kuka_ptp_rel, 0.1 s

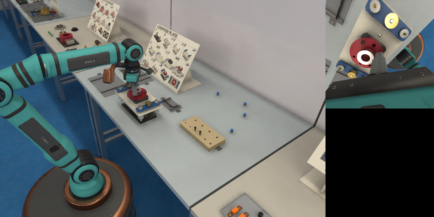R joints -8 -27 119 0 87 -145, 381 45 989, 0 0 -100, -46 -89 0, 0. Base. Camera 110 -1021 1700, 29 75 -59, 93 -37 -1

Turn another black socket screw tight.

PTP_REL {A1 -0.08, A2 -0.03, A3 0.33, A4 -0.10, A5 -0.39, A6 -1.10}
GRIP(0.4)
